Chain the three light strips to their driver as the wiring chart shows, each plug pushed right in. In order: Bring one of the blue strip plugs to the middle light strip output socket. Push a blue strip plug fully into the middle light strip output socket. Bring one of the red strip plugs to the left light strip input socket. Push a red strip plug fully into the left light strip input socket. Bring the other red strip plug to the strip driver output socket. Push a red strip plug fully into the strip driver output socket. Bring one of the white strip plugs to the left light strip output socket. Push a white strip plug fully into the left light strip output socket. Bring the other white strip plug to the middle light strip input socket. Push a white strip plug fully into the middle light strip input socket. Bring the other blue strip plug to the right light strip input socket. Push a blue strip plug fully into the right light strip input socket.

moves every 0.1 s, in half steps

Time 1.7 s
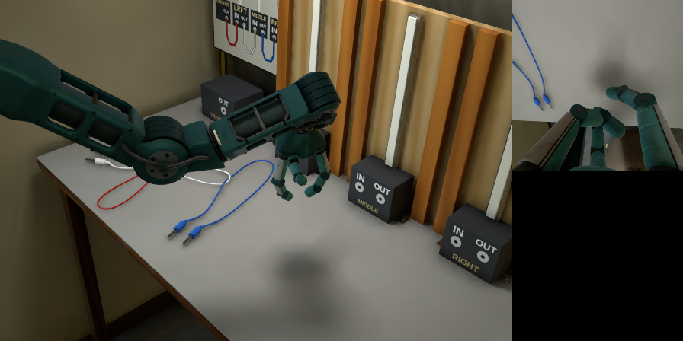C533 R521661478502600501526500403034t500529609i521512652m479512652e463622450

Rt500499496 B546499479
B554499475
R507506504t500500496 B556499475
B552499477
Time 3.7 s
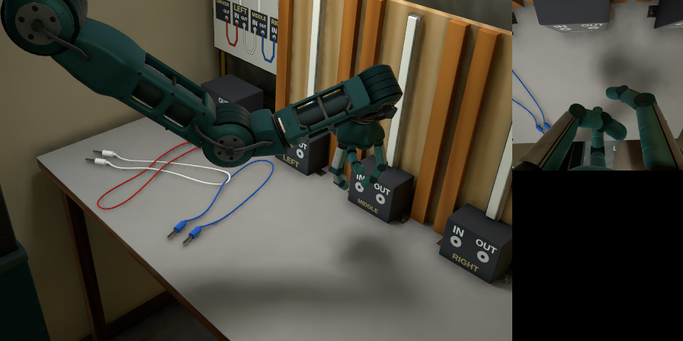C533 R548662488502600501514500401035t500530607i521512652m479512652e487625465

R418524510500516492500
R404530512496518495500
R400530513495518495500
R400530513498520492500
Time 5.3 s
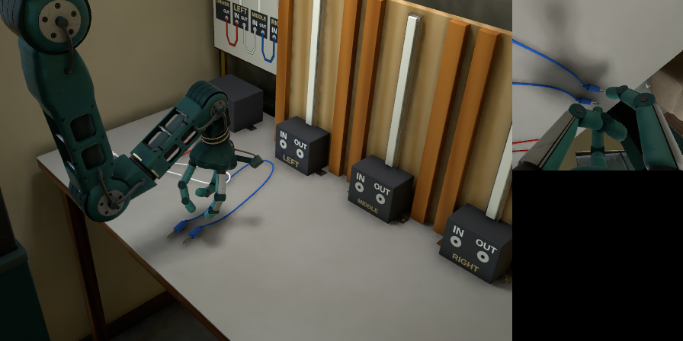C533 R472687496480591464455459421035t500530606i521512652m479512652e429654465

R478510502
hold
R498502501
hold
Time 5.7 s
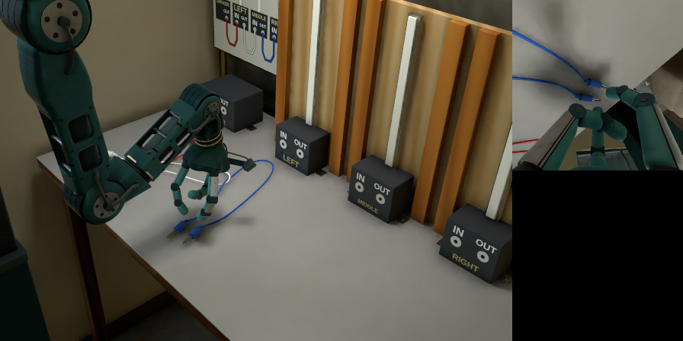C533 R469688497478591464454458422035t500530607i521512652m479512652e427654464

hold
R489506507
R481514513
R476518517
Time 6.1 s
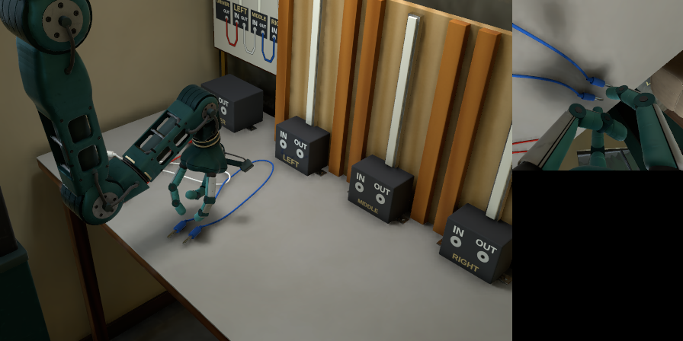C533 R467690498478591464454458422035t500530606i521512652m479512652e426654464

R476518517499502498500
R475516515
R477518515
R486522510
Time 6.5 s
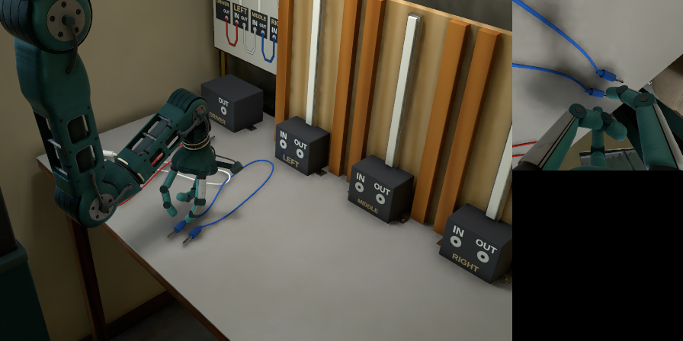C533 R462694501479591463453458422035t500530607i521512652m479512652e424654462

R495526504
R500524500
R500520500
R500514500
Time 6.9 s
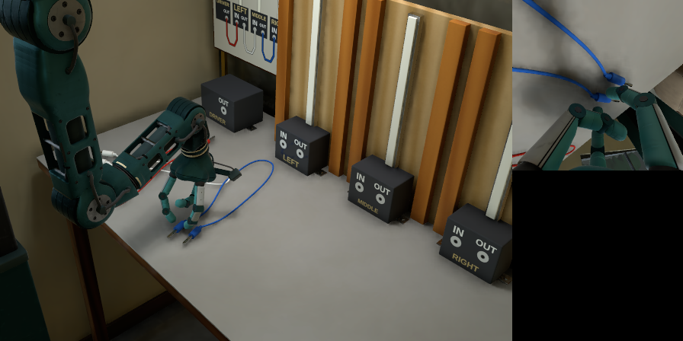C533 R462699502479591463453458422035t500530606i521512652m479512652e423654461

R500510500
hold
hold
hold
Ri492495501m508495501
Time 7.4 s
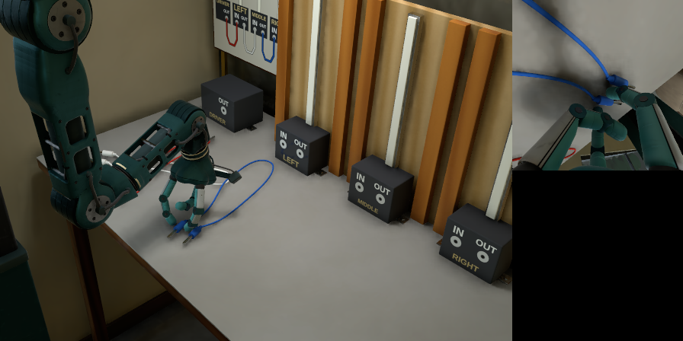C533 R462700502479591464453458422035t500530606i521512652m479512652e423654461

hold
Ri491495499m509495499
Ri489494497m511494497
Ri488493496m512493496
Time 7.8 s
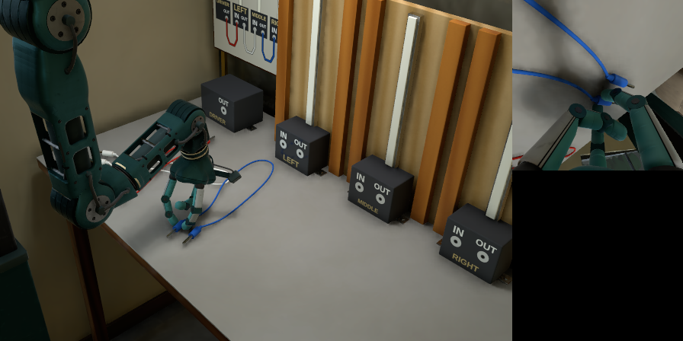C533 R461700502479591464453458422024t500530607i513507653m485509654e423654461

Ri488493496m512493496
Ri487493494m514492494
Ri487492492m516491492
Ri488493492m517490490
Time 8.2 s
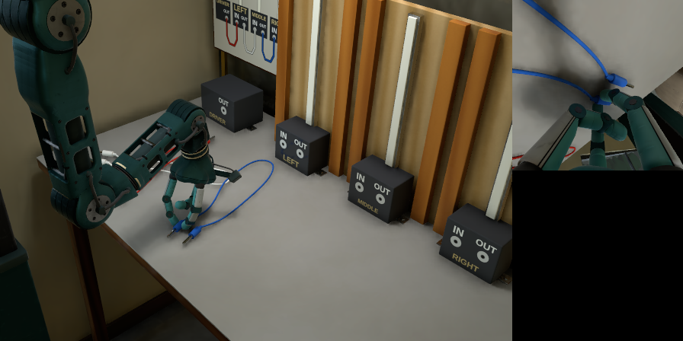C533 R462699502479591464453458422023t500530606i511507654m486508655e423654461

Ri489494493
hold
Ri489494493
hold
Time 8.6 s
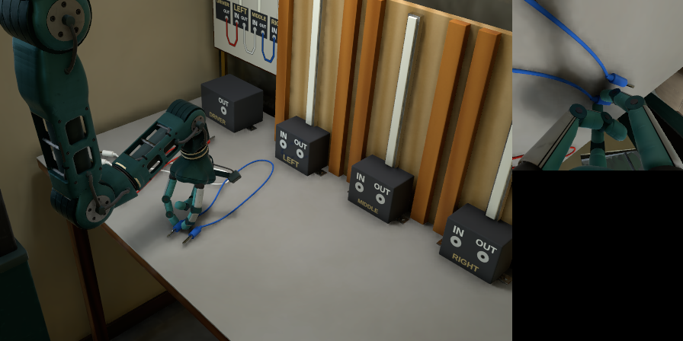C533 R461699502478591464454458422023t500530607i512507653m487508654e423654461

R502496499
R502486499
R500470500
R500456500
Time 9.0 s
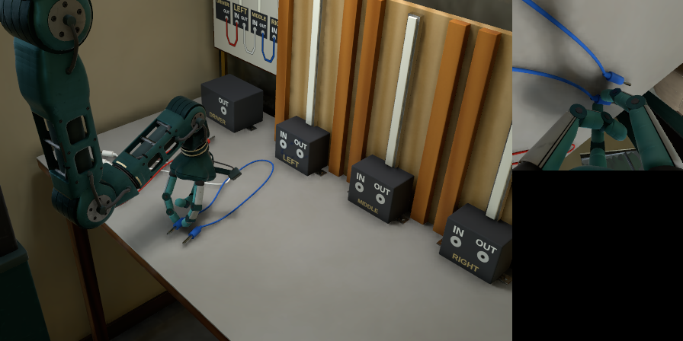C533 R462696502479591464453458422022t500530607i512507653m487507654e424654461

R500450500
R500454500
R500472500
hold
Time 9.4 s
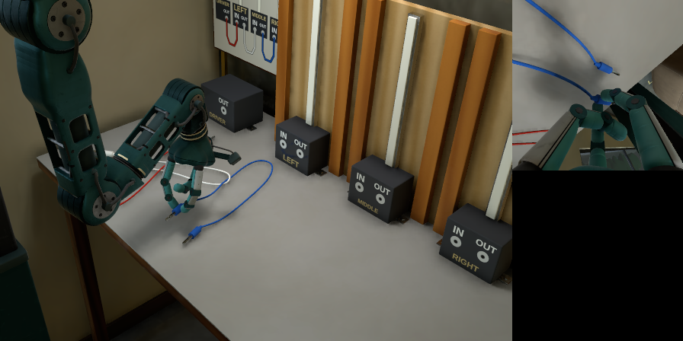C533 R462688502479591464453458422022t500530606i512507653m487507654e425654463

hold
hold
R514492498502498501500
R532486495504492501500
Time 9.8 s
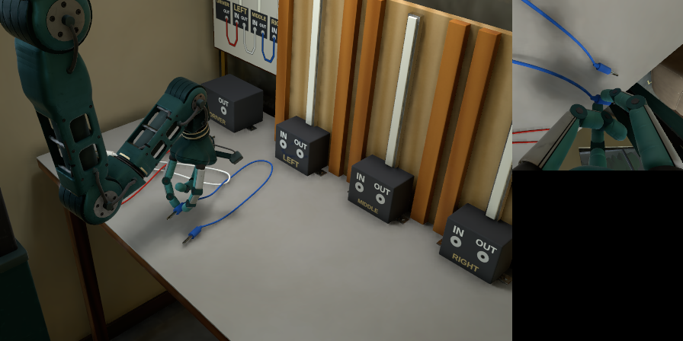C533 R464686501479591464454459421022t500530607i512507653m487507654e426654464

R550480493514478498500
R559480490523462494500
R559482488528456490500
R555486489527454486500
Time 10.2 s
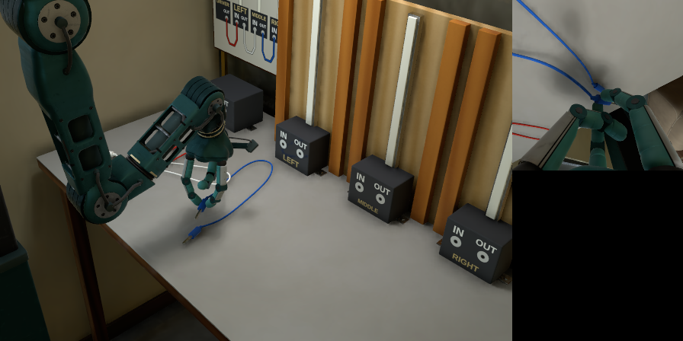C533 R476683500491597476476475406022t500530606i513507653m488507654e429654465

R551490490527452484500
R547494491526452482500
R545498490522452482500
R545498490518452481500
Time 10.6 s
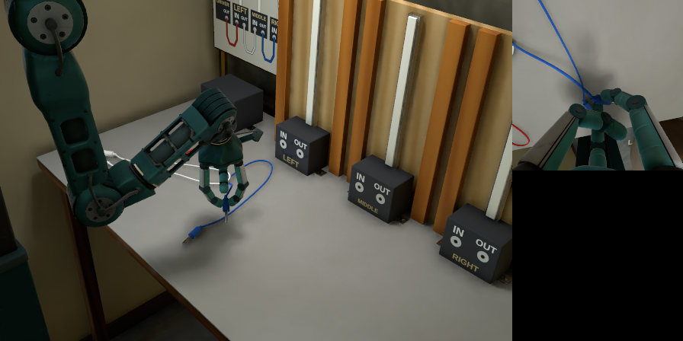C533 R486682498509599494509493401022t500530607i513507653m488507654e428654463

R545498490515450479500
R545500492513448478500
R545500492509450473500
R547500491508454469500
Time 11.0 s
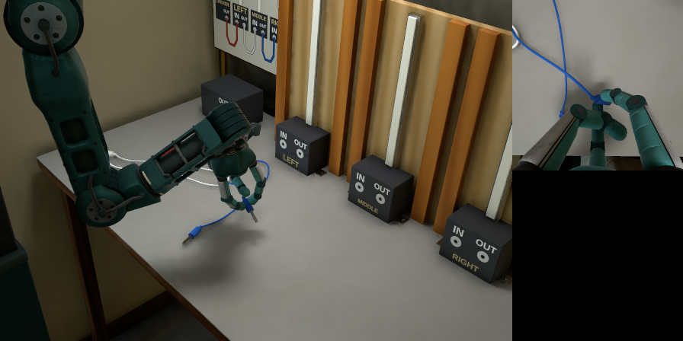C533 R496681497527596509543497410022t500530606i513507653m488507654e431654462

R547502491503458464500
R549502491498460461500
R549502491490460461500
R549500491484460463500
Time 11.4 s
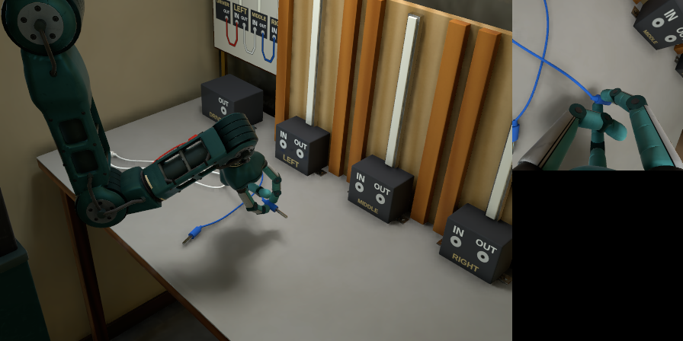C533 R508682495547586518565479427022t500530606i513507653m488507654e432654462

R546500494478462465500
R544502494474464466500
R540500495471464469500
R538500496467464472500
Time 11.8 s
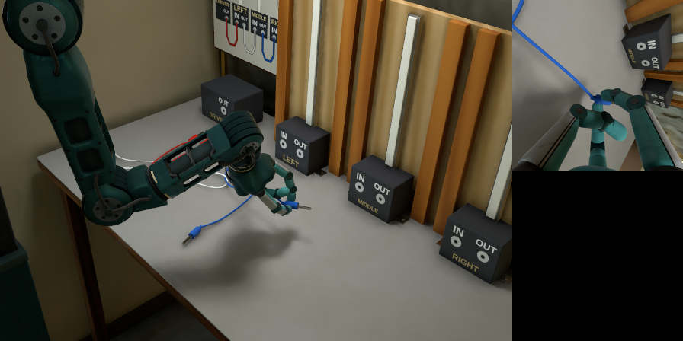C533 R517681494562576517573451453022t500530606i513507653m488507654e434653463

R536500494464462475500
R536500494463462477500
R536502494464462481500
R536502496462462483500
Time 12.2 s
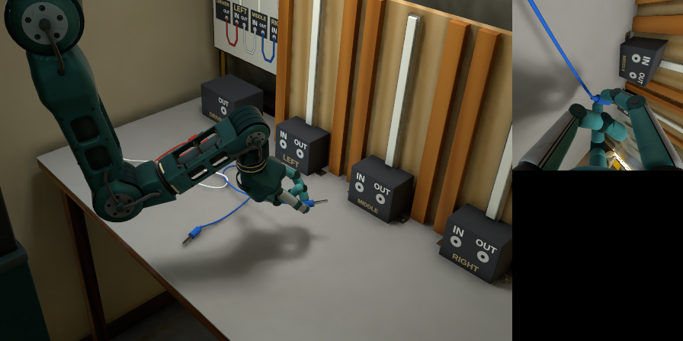C533 R525682493569570516572431490022t500530606i513507653m488507654e438653465

R538502496461462486500
R538502496462460490500
R542502493461460494500
R544504494460460498500
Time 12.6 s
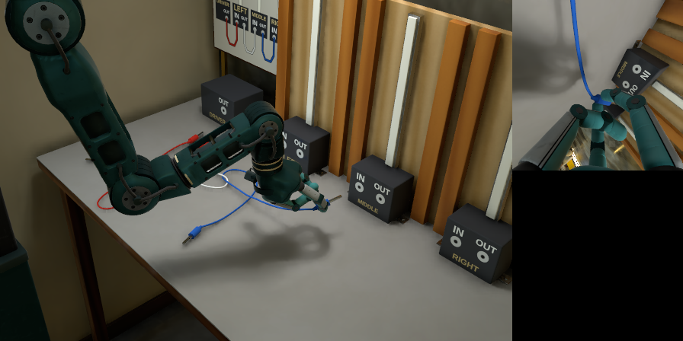C533 R534682492569570517564429530022t500530607i513507653m488507654e445651467

R550506493460460505500
R556510493462462512500
R564514497466468522500
R566518505472474526500
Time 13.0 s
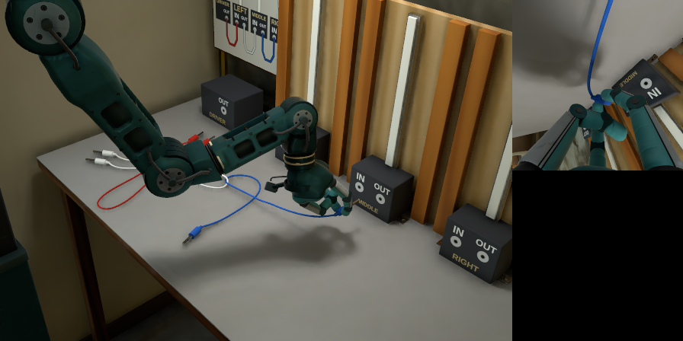C533 R546685491556581515558448563022t500530606i513508653m488507654e460645473

R558516513480484524500
R545512519488494518500
R530506519
R518502514499500502500
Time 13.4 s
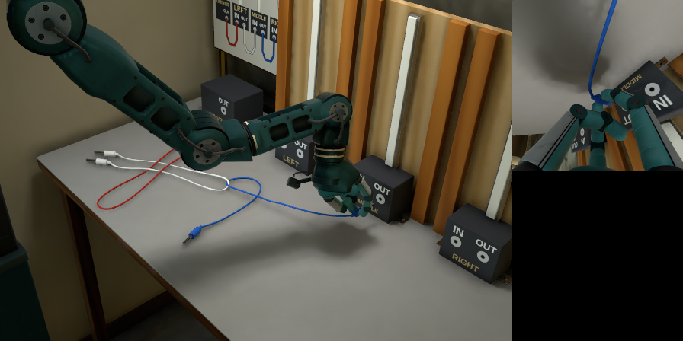C533 R554688494547588511560460569022t500530607i513508653m488507654e475634479

hold
hold
hold
hold
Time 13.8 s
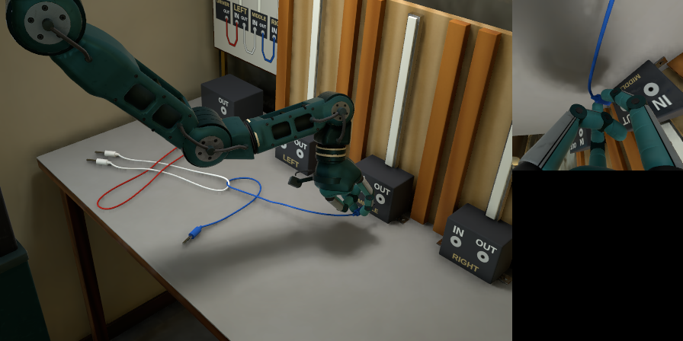C533 R555688495546588511560460569022t500530606i513508653m488507654e476633479

R512500507500494500500
R522498513500488500500
R520498513500490500500
R515498510
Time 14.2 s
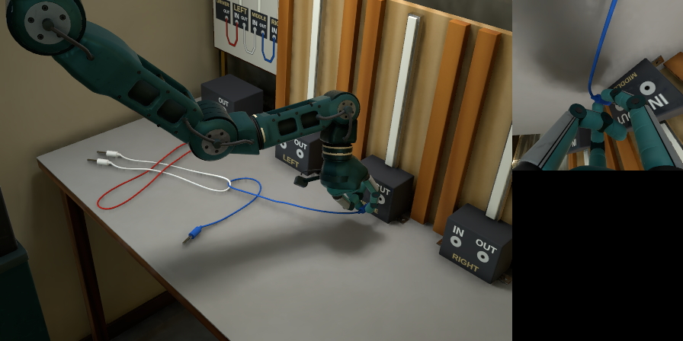C533 R558688497545588513556460573022t500530607i513508653m488507654e479630480

R511500509
R508498508
R508500508
R511500509
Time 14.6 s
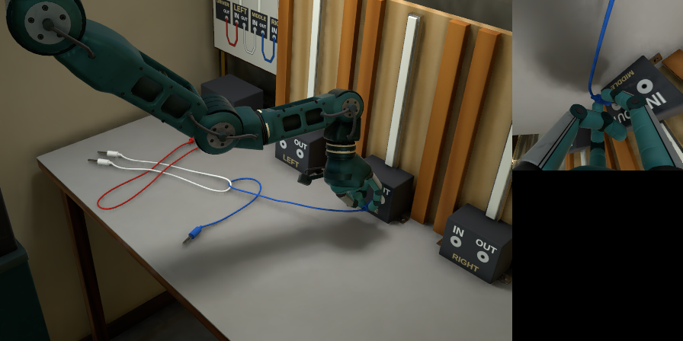C533 R560688499546588513556460573022t500530606i513508653m488507653e482627482

R511500509
R510500508
R513498509
R513498511
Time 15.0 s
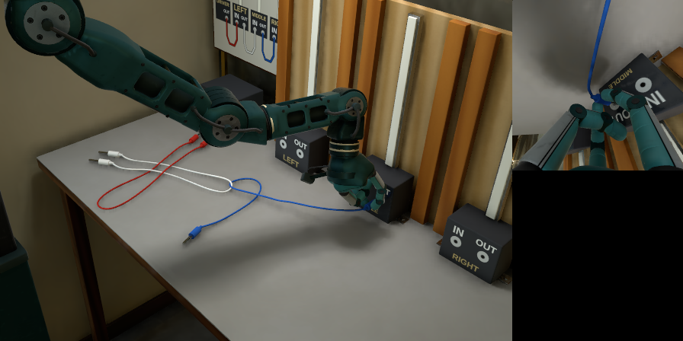C533 R562688500545588513556460573022t500530607i513508653m489507653e484624483

hold
R506500507
hold
hold
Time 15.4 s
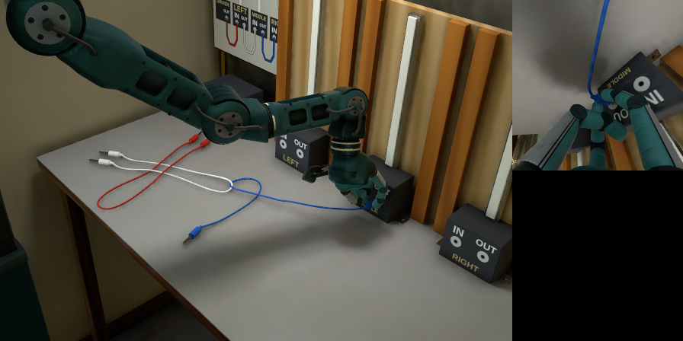C533 R563688501545588513556460573022t500530606i513508653m489507653e485623483

Ri508505500m492505500
Ri508504499m492504499
Ri508504499m492504499
Rm493504500
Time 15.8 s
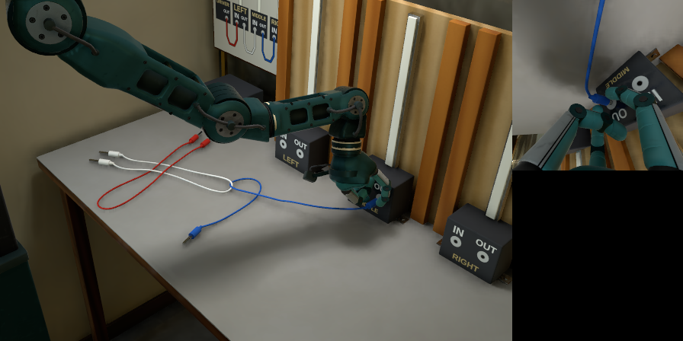C533 R563688501546588513556460573033t500530606i521512652m482511652e485623484

Ri500500501m498501500
Ri498499501m500500501
R499500498m502499500
hold
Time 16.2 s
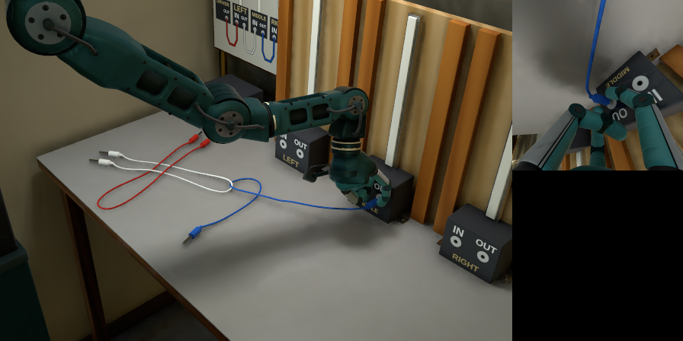C533 R563688501546588513556460573033t500530607i520511653m481511653e485623484

hold
hold
R492502492501510498500
R484504486503518497500
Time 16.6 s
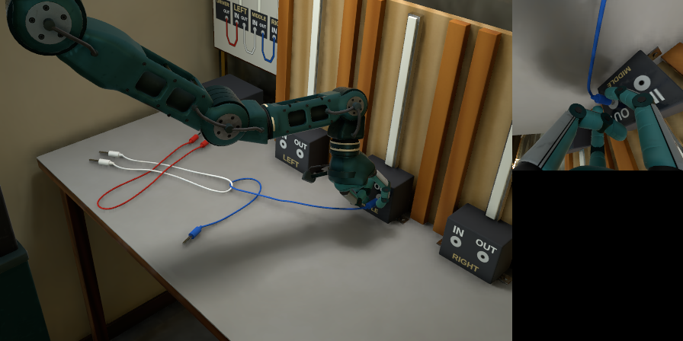C533 R562688500547587512559459570033t500530606i519511653m481511652e484624483

R481506484503514497500
R486504487
R491502490
hold
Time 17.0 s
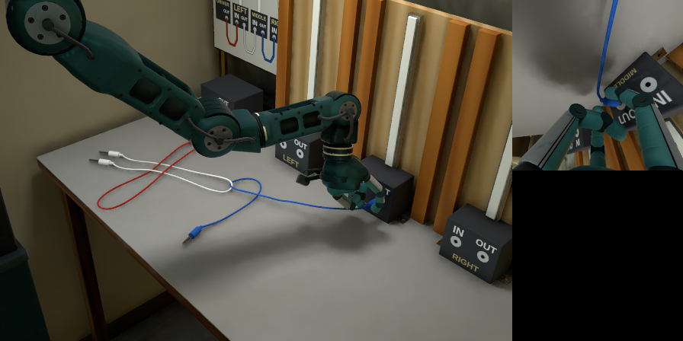C533 R560688498549587511561457567032t500530607i519511653m481511652e480629481

hold
hold
Ri491495499m508495500
hold
hold
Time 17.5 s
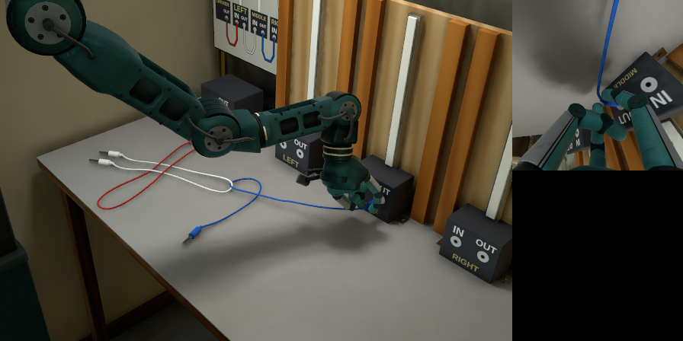C533 R560689498548587511561458567023t500530606i513507653m487507653e480629481

Ri497498500
Ri497498500
Ri495497499
Ri495497498
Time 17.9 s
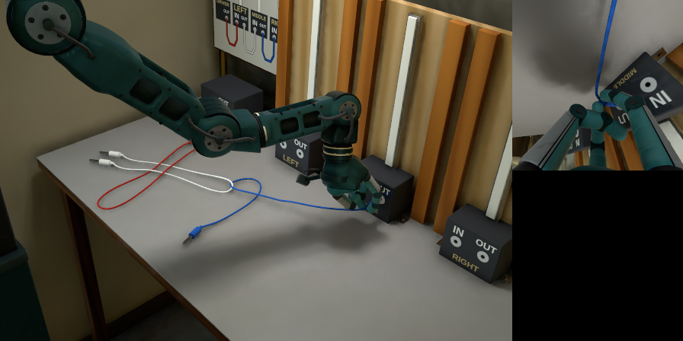C533 R560689498548587511561457567020t500530607i511506653m489506652e480629481

Ri494497498
Rt500499498i495497497
Rm501499500
Ri496498496m502499500
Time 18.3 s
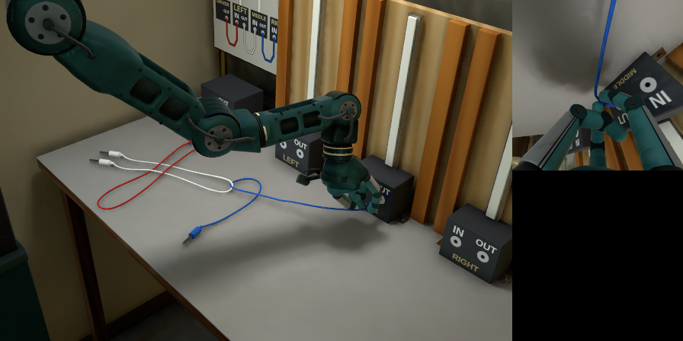C533 R560689498548587511561457567019t500529605i510506653m489506653e480629481

Ri497498496m503498500
R500500500
R503500503t500500501i497498497m503498499
R508500506i497498498
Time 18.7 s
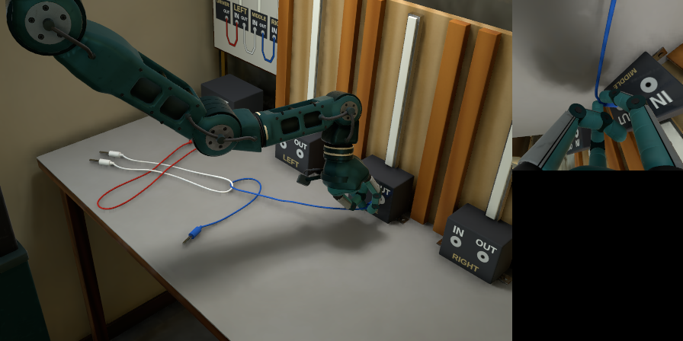C533 R560689498548587511561458567018t500529605i510506651m490506653e481628481

R513500511
R519498516
R524496520t500501501i500500503m499501499
R529496523t500500498i498499502m498501499
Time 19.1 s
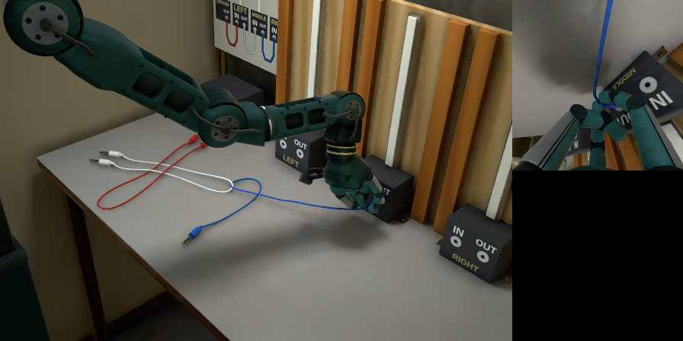C533 R561689499547588510562459567018t500529606i509505651m490506652e484624483

R533496528i497498502m497502499
R535496530i498499502m497502500
R527496522i501500502m498501501
R523494517i503502502m498501503
